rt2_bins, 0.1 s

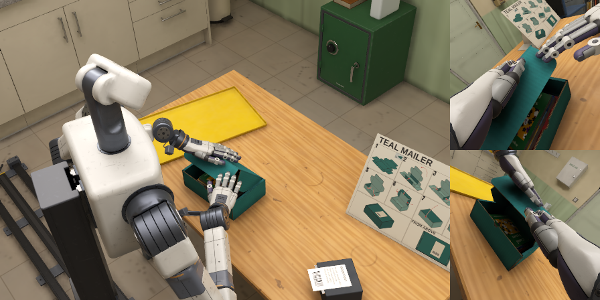R 342 116 130, 17 37 -91, 55 73 40, 30, tips 56 104 74, 27 143 97, 5 154 100, -17 144 97, -40 123 85. L 376 264 140, 12 -28 -95, -92 33 -21, 30, tips 55 -104 74, 28 -144 96, 4 -153 102, -18 -145 97, -40 -123 85. Base. Camera -82 -1027 1500, 27 68 -68, 90 -42 -6

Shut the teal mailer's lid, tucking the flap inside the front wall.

0 128 128 128 128 128 128 177 128 128 128 128 128 128 128 128 128 128 128 129 128 128 128 128 128 128 128 128 128 176 128 128 128 128 128 128 128 128 128 128 128 128 128 128 128 128 128 128
